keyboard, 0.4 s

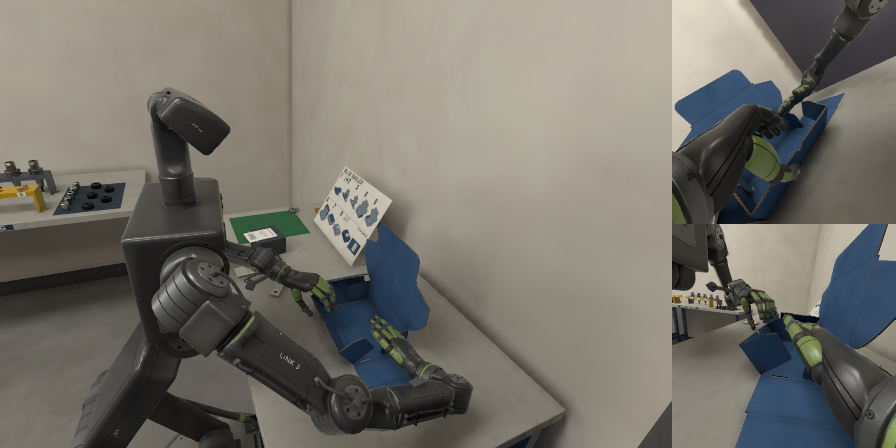R 138 727 661, -68 66 33, -12 -54 83, 28, tips 56 104 74, 27 140 101, 4 153 101, -18 145 97, -41 123 85. L -13 681 791, 54 81 -23, -74 58 33, 57, tips 15 -11 124, 21 -82 125, 4 -83 125, -12 -83 121, -28 -85 109. Base. Camera 1569, 2 45 89, 100 -5 0

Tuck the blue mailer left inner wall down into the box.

R> x1 little 1 -1 1 L> d4 w1 q1
